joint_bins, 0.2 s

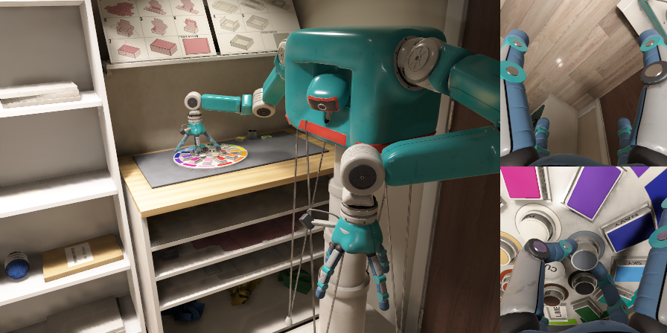R joints -5 46 25 82 44 -97 77, 274 -657 40, 0 0 -100, -21 -98 0, 25, tips 0 -18 123, 93 0 112, 0 20 123, -90 0 114. L joints 22 80 -39 116 -106 78 -50, 343 424 108, 0 0 -100, 0 -100 0, 126, tips 0 73 123, 73 0 123, 0 -73 123, -73 0 123. Torso joints 528. Base. Camera 753 869 550, -40 -85 -35, -90 44 -4

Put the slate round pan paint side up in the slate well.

128 128 127 126 127 130 127 21 128 128 128 128 128 128 128 128 128 128 128 128 128 128 128 128 128 128 128 255 128 128 128 128 128 128 128 128 128 128 128 128 128 128 128 128
